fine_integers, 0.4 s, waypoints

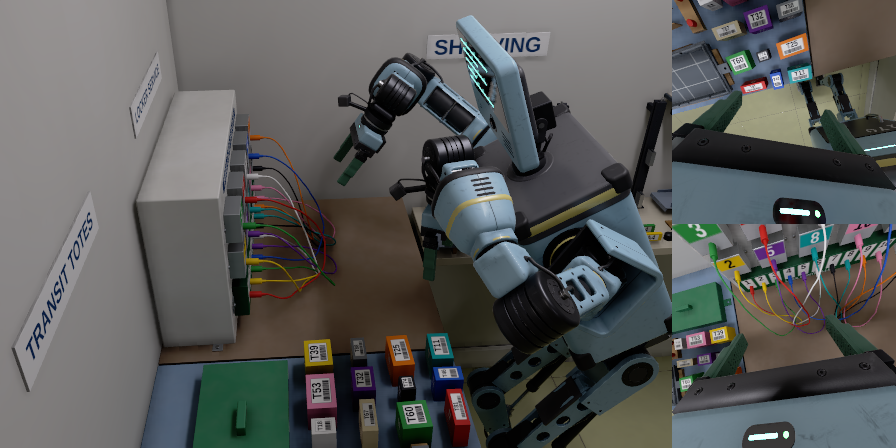R 509 -141 345, 57 0 -82, -1 -100 -1, 110. L 356 214 334, 0 -1 -100, -48 -88 1, 110. Base. Camera 626 1227 1056, -6 -84 -53, -100 8 -1
50900,-14109,34463,-29930,190,-9336,10973,35633,21416,33417,30395,-7735,-3,11000,0,0,0

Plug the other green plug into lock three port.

done
